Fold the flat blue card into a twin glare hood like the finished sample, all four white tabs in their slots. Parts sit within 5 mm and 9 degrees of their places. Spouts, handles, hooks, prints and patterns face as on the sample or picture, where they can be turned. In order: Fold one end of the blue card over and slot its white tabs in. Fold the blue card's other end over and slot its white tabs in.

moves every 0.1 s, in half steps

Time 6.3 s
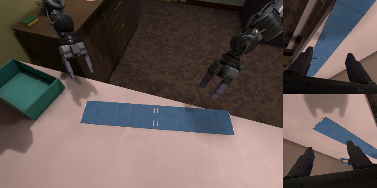C557 R434625355526571435579523557074e407554472 L569629335461581456528465411074e649536406

R509510477519568450500 L528510488531414539500e503516519
R507510477519568450500 L526510488530412541500e501516518
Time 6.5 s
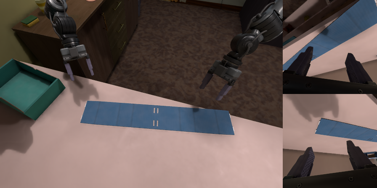C557 R435627352523572434593503536074e413560472 L572631334464581454560482422074e649538408

R506510475518568448500 L526510488527414540500e501518522
R505512477516568448500 L526512490524416542500
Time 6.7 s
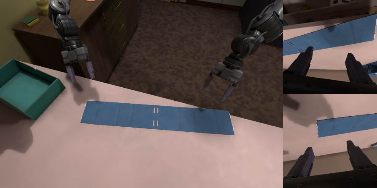C557 R435628350520572434598482510074e420565471 L575632333467581451584500445074e649539410

R505514479514570447500 L526512490524414544500
R507516479512570447500 L528512490526412546500
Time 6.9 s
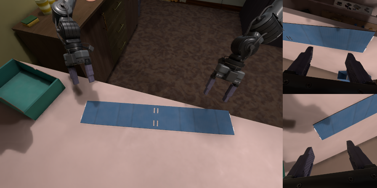C557 R436629347516572433591463483074e427569470 L577633331471580448595519476074e649542413

R505516479512570447500 L528512490521414548500
R503518478510570447500 L526512490517418547500e495522523
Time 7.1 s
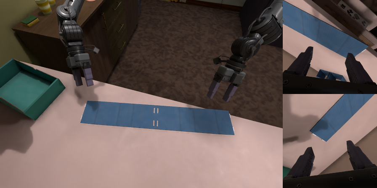C557 R437631345513572432574448458074e436573468 L581634330474580445592537509074e649545417

R505518480508570447500 L524514489517416549500e493522523
R505520482508570447500 L526514488517414551500
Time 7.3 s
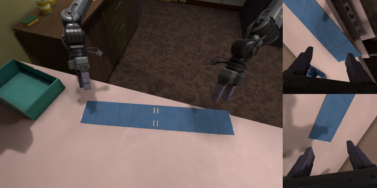C557 R437633343510572431548436440074e445576466 L583636329477579443576551539074e648547419

R502520484506570446500 L526516490515414553500
R502522486503570448500 L523514491512414554500
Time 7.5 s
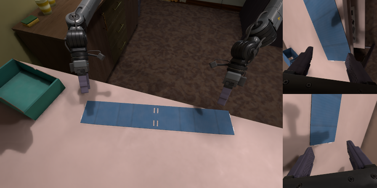C557 R438635341507572431517431429074e454578463 L586638328480578440548561563074e646551423

R502524488501566450500 L523516491510416554500
R502524488501564452500 L522516489508418554500e448564563
